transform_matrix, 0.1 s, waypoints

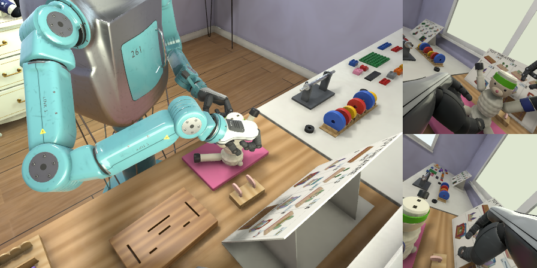R 518 -173 938, 13 24 -96, 85 48 23, 10, tips 15 28 124, 16 64 125, 6 44 74. L 385 6 852, 39 -84 -37, -91 -42 0, 27, tips 15 -18 124, 15 -76 125, 7 -43 74. Base. Camera 612 -671 1460, -29 67 -68, 92 38 -2
right matrix: -0.513 0.849 0.125 0.518 0.847 0.476 0.239 -0.173 0.143 0.229 -0.963 0.938; gripper: 0.010; thumb: 0.015 0.028 0.124; index: 0.016 0.064 0.125; middle: 0.006 0.044 0.074
left matrix: 0.159 -0.906 0.393 0.385 -0.338 -0.424 -0.840 0.006 0.928 0.000 -0.373 0.852; gripper: 0.027; thumb: 0.015 -0.018 0.124; index: 0.015 -0.076 0.125; middle: 0.007 -0.043 0.074
base: 0.000 0.000 0.000

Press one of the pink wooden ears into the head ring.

right matrix: -0.600 0.771 0.213 0.511 0.797 0.599 0.076 -0.174 -0.069 0.215 -0.974 0.902; gripper: 0.011; index: 0.016 0.065 0.125
left matrix: 0.169 -0.904 0.393 0.385 -0.335 -0.427 -0.840 0.006 0.927 0.010 -0.375 0.852
